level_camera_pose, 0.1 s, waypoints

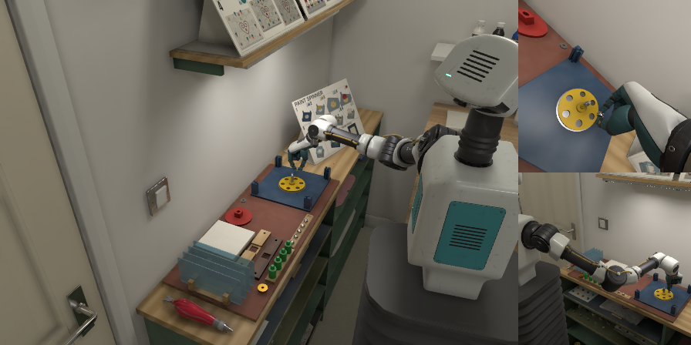R 147 876 1415, 4 100 2, -94 3 34, 4, tips 15 33 125, 16 60 126, 7 44 67, -10 41 60, -21 40 55. Base. Camera 970, -1 54 84, 100 1 0
R537719604504600502406503534004t500500500i500500500m500500500r500500500l500500500 B500500500

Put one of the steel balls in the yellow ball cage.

R536722605506600504406504534000t500505498i501494498r500499501
